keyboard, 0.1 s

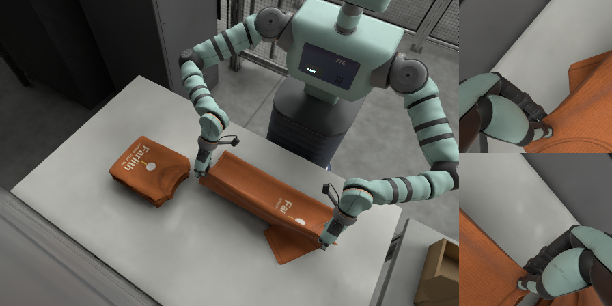R -68 936 505, 3 100 5, -53 6 -85, 0, tips 14 30 105, 18 42 106, 4 42 105. L 298 936 280, 2 100 5, 52 -5 85, 0, tips 13 -30 105, 18 -42 105, 3 -41 105. Base. Camera 1028, 2 85 53, 100 -2 0

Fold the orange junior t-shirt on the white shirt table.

R> d1 r4 w2 L> d1 r4 w3 i1
